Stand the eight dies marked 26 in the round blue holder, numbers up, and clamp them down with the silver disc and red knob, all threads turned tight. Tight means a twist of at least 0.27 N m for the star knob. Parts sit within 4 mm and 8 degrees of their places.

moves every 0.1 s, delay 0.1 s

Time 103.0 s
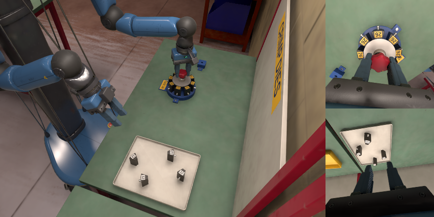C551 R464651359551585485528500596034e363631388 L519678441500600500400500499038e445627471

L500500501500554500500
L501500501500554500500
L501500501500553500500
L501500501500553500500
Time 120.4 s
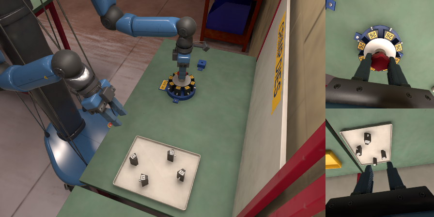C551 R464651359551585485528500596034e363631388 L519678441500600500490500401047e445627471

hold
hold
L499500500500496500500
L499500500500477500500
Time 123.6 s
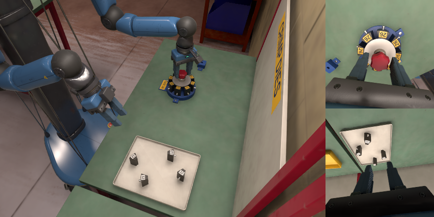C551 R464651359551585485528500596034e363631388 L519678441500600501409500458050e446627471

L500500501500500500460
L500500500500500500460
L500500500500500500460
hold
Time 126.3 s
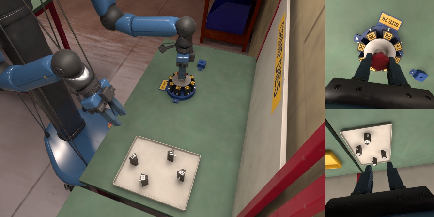C551 R464651359551585485528500596034e363631388 L519678441500600500534500594038e445627471

L500500500500553500500
L500500500500554500500
L500500500500553500500
L500500500500553500500
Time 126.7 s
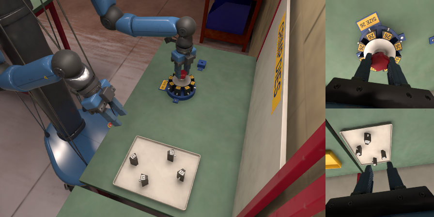C551 R465651359551585485528500596034e363631388 L519678441500600500591500541038e445627471

L500500500500553500500
L500500500500553500500
L500500500500554500500
L500500500500554500500
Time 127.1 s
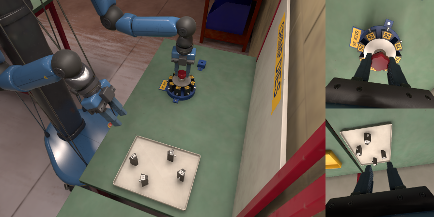C551 R464651359551585485528500596034e363631388 L519678441500600500593500463038e445627471

L500500500500553500500
L500500500500555500500
L500500500500481500500
hold
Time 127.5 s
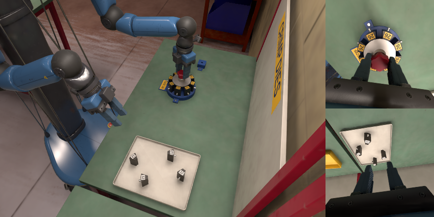C551 R465651359551585485528500596034e363631388 L519678441500600500565500424039e445627471

hold
hold
hold
L500500500500500500500
L500500500500502500500
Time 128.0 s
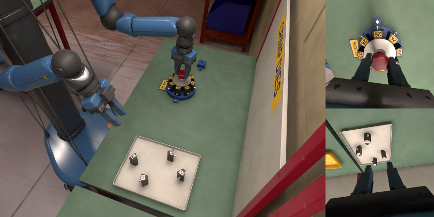C551 R464651359551585485528500596034e363631388 L519678441500600500581500442038e445627471

L500500500500503500500
hold
hold
L500500500500503500522
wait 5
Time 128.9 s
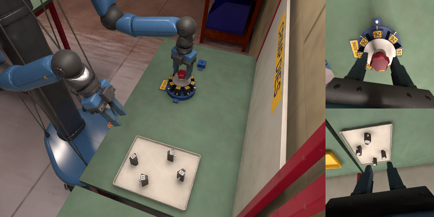C551 R464651359551585485528500596034e363631388 L519678441500600500580500440060e445627471

L500498500500500500534
L500489500500500500500
L499480501500500499500
L497478501498496496500
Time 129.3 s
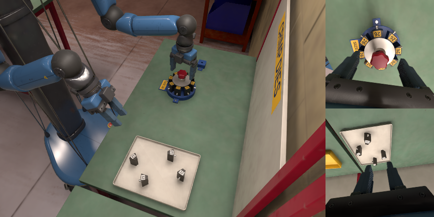C551 R465651359551585485528500596034e363631388 L519673441501600500580499440094e445627471

L495480502496492492500
L493483503495489490500
L491485504494488489500
L490486504493489488500
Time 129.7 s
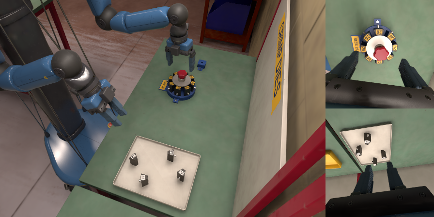C551 R464651359551585485528500596034e363631388 L515665443518598493588481456094e436630475

L489486504493489489500
L489486504492489490500
L490487505492489490500
L491488505492490491500
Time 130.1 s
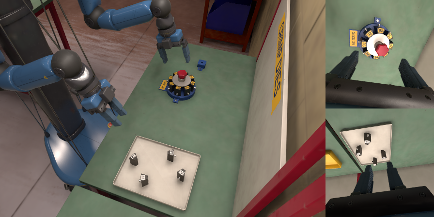C551 R464651359551585485528500596034e363631388 L511659445535593486589463474094e422631481

L492489503493492492500
L493492502495495494500
L495495502497497496500
L498498501498498498500
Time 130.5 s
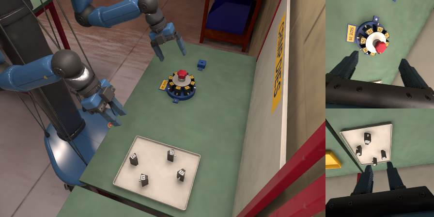C551 R464651359551585485528500596034e363631388 L508656445543589483587454483094e413631484

hold
hold
hold
hold
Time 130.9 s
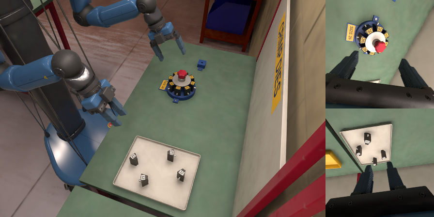C551 R465651359551585485528500596034e363631388 L508656445544588482587454484094e413631485

hold
hold
hold
hold
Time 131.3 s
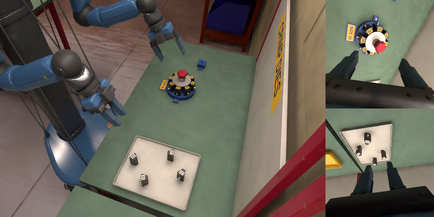C551 R464651359551585485528500596034e363631388 L508656445544588482587454484094e413631485

hold
hold
hold
hold
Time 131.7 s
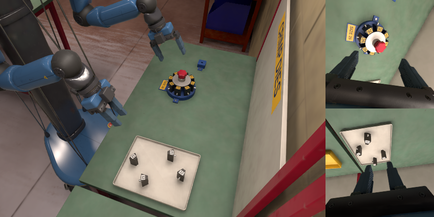C551 R464651359551585485528500596034e363631388 L508656445544588482587454484094e413631485

done
